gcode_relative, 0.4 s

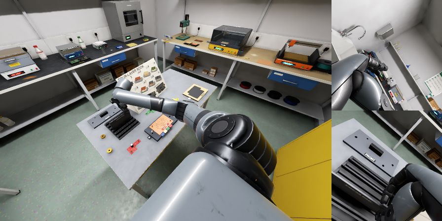R 674 -212 110, -21 -2 -98, 97 11 -21, 7, tips 17 19 124, 23 41 113, 6 44 113, -13 37 59. L 297 521 451, 83 -53 15, -54 -84 1, 96, tips 17 13 122, 29 -106 123, 6 -107 125, -18 -107 121. Base. Head -44 47. Camera 107 -55 664, 49 -47 -73, -69 -72 0

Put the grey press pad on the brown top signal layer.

T1 G91 G1 X0.0 Y0.0 Z0.0 A0.0 B0.0 C0.0 S0.0
T1 M100 (thumb) 0.9 21.5 -1.9
